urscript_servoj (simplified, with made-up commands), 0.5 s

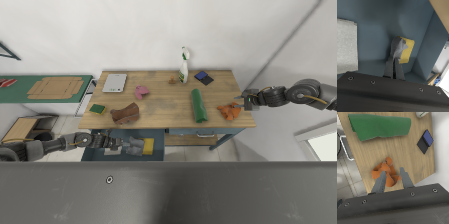R joints 70 73 -90 110 -41 -17 24, 522 -416 1020, 49 21 -85, 87 0 50, 38. L joints 26 57 -82 91 -23 3 105, 331 289 769, 11 -59 -80, 0 -80 60, 4. Torso joints 893. Base. Head 0 59. Camera 118 0 1573, 52 0 -86, 0 -100 0
right: servoj([1.2258, 1.2686, -1.5738, 1.9250, -0.7204, -0.2917, 0.4207])
right: rq_move(168)
left: servoj([0.4605, 0.9872, -1.4328, 1.5881, -0.3974, 0.0595, 1.8357])
left: rq_move(247)
set_torso([0.893])
set_base([0.000, 0.000, 0.0000])
set_head([-0.0015, 1.0283])

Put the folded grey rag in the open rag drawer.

left: servoj([0.4397, 0.9576, -1.4346, 1.3291, -0.3917, 0.3645, 1.7486])
left: rq_move(253)
